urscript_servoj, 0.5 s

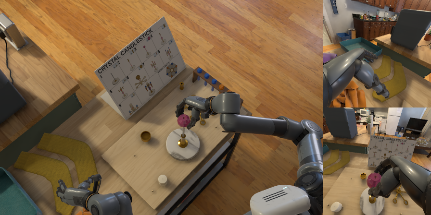R joints 39 47 -31 128 50 -78 72, 545 -39 1072, -5 49 -87, 100 7 -2, 44, tips 17 10 124, 26 71 125, 6 69 125, -14 43 56. L joints -5 34 5 129 1 -80 100, 540 421 1017, 67 -19 -71, -27 -96 0, 96, tips 17 13 122, 29 -106 123, 6 -107 125, -18 -107 121. Torso joints 657. Camera 68 270 2229, 43 -20 -88, -48 -88 -4
servoj([0.6773, 0.8174, -0.5339, 2.2299, 0.8761, -1.3601, 1.2583]) # right
rq_move(139) # right
set_thumb([0.017, 0.010, 0.124]) # right
set_index([0.026, 0.071, 0.125]) # right
set_middle([0.006, 0.069, 0.125]) # right
set_ring([-0.014, 0.043, 0.056]) # right
servoj([-0.0822, 0.5914, 0.0922, 2.2497, 0.0143, -1.3898, 1.7510]) # left
rq_move(0) # left
set_thumb([0.017, 0.013, 0.122]) # left
set_index([0.029, -0.106, 0.123]) # left
set_middle([0.006, -0.107, 0.125]) # left
set_ring([-0.018, -0.107, 0.121]) # left
set_torso([0.657])

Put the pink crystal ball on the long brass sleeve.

servoj([0.6535, 0.8171, -0.5461, 2.2304, 0.8540, -1.3390, 1.2530]) # right
rq_move(178) # right
set_thumb([0.019, 0.022, 0.123]) # right
set_index([0.025, 0.064, 0.124]) # right
set_middle([0.006, 0.063, 0.123]) # right
servoj([-0.0829, 0.5912, 0.0924, 2.2506, 0.0140, -1.3898, 1.7510]) # left
